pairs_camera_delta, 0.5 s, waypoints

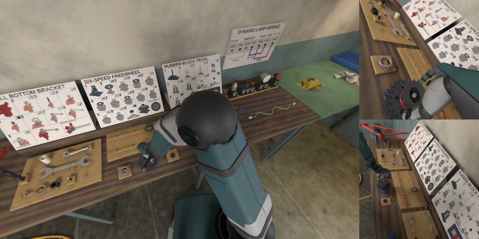R -176 195 753, 0 63 78, -75 -51 42, 49, tips 15 4 125, 15 90 126, 7 45 63. Base. Camera 796, 0 -64 -77

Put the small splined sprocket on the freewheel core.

position x=+0 y=+5 z=+6 rotation rx=+0.0 ry=+0.0 rz=+0.4 grip=-15 thumb thumb_x=+1 thumb_y=+12 thumb_z=+0 index index_x=+1 index_y=-11 index_z=+1 middle middle_x=+0 middle_y=+0 middle_z=+0 | base forward=+0 left=+0 turn_left=+0.0
